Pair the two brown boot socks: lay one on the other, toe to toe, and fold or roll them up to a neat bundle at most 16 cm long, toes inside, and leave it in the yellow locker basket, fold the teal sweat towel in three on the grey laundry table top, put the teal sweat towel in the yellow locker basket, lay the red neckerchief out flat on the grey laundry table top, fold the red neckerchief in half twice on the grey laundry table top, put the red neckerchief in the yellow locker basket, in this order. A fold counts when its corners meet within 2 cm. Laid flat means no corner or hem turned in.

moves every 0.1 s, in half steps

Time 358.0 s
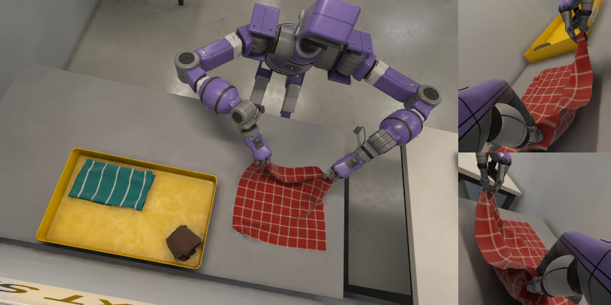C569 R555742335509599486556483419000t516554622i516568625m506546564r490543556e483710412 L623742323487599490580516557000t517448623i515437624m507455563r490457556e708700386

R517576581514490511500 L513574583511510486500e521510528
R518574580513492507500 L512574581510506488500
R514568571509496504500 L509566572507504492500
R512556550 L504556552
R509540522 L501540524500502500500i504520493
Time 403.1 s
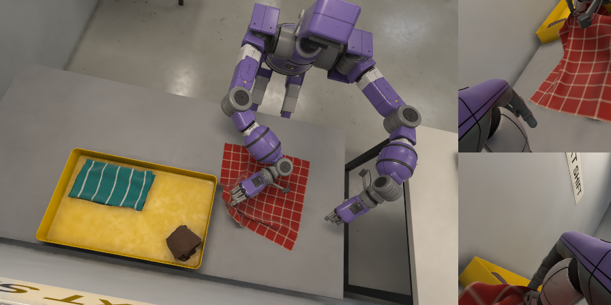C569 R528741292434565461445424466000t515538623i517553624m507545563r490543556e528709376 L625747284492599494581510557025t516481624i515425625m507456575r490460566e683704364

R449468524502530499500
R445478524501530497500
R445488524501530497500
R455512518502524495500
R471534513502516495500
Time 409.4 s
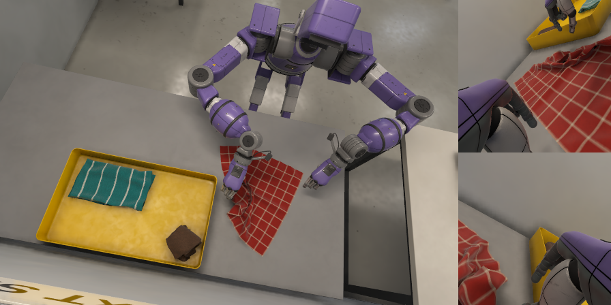C569 R528749303488596476460473413017t515524624i515570625m506543574r490541566e496710396 L606753318491599490570514570025t516481624i515425625m507456575r490460566e695700372

L446556534
L473554518
L490542507
L497526504
L500512500
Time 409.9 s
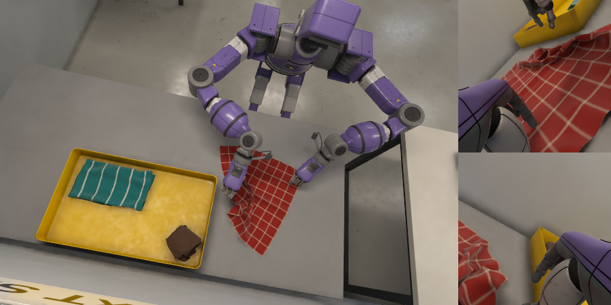C569 R528749303488596476460473413017t515524624i515570625m506543574r490541566e496710396 L598765323490599490570514570025t515481624i515425625m507456575r490460566e690706369

hold
Lt500501500
hold
L505506502
L520506512
L538506526
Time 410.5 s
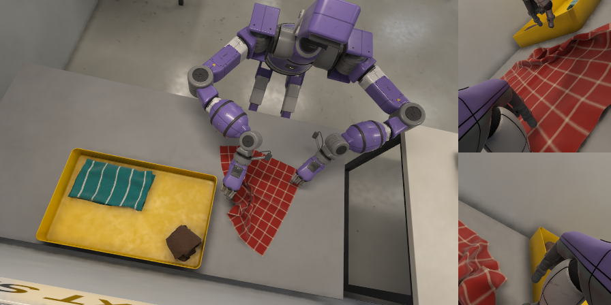C569 R528749303489596476460473413017t515524624i515570625m506543574r490541566e496710396 L600765325490599490570514570023t515479624i515425625m507456575r490460566e692706369

L557506536t499503501
L567508544t499504501
L572508549t499505501
L573508551t499507501
L573508551t499508501
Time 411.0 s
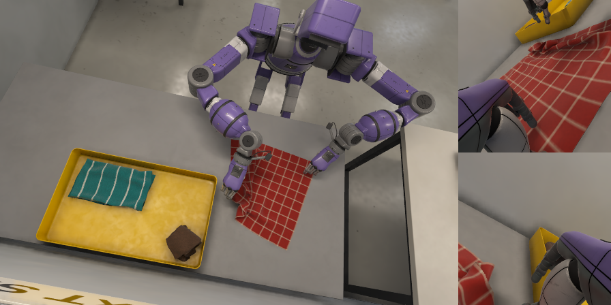C569 R528749303489596476460473413017t515524624i515570625m506543574r490541566e496710396 L617765336489599490570515570021t515477624i515425625m507456575r490460566e707707384

L572510549t499509501
L562510543t500510501
L551510535t500511501
L531510522t500512501
Lt499512501
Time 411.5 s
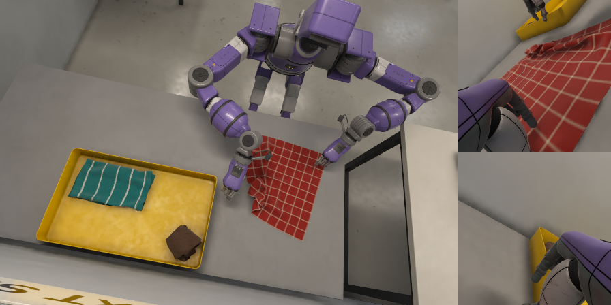C569 R528749303489596476460473413017t515524624i515570625m506543574r490541566e496710396 L629765345490599490570515570022t515478624i515425625m507456575r490460566e716707400

L505510502502498499500t499512501
Lt499513501
hold
R503500501 Lt499513501
R515504504 Lt499513501
R530508507500498500500
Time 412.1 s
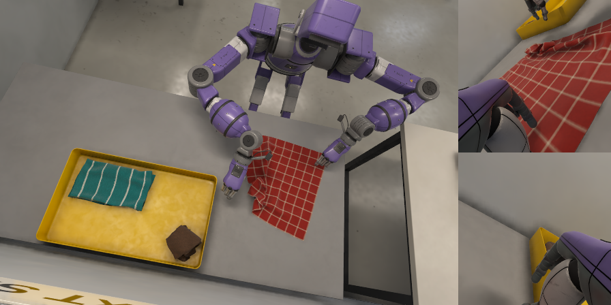C569 R529749303489596476460473413017t515524624i515570625m506543574r490541566e496710395 L629765345490599490570514570025t515481624i515425625m507456575r490460566e716707400

R549514513498494501500 L504512500500500500500
R561516518498494501500
R554514518500494500500e512506489
R539510511500496500500e511500490 L505512502
R521506505 Lt499512501
